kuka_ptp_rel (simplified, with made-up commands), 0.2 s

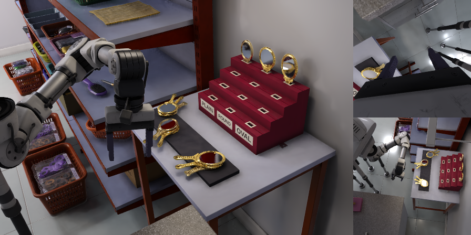R joints -51 105 65 121 53 95 9, 560 -118 204, -15 -16 -98, -99 -4 16, 81. Torso joints 544. Base. Camera 561 -805 738, 15 82 -55, 97 -23 -8

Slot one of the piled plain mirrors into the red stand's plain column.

PTP_REL {A1 -5.87, A2 0.09, A3 3.09, A4 -1.84, A5 -0.91, A6 -0.94, A7 -8.82}
